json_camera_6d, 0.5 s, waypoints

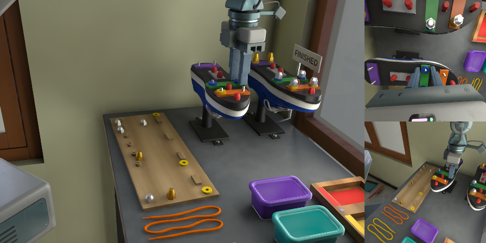R 131 -104 854, -2 90 44, 43 41 -80, 27. Base. Camera 1229, 3 -90 -44
{"arm": {"position": [0.131, -0.104, 0.854], "rotation": [0.901, -0.175, 0.396, 0.433, 0.407, -0.805], "gripper": 0.027}, "base": [0.000, 0.000, 0.000]}

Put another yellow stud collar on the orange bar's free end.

{"arm": {"position": [0.126, -0.118, 0.829], "rotation": [0.920, -0.157, 0.360, 0.392, 0.414, -0.822], "gripper": 0.027}, "base": [0.000, 0.000, 0.000]}
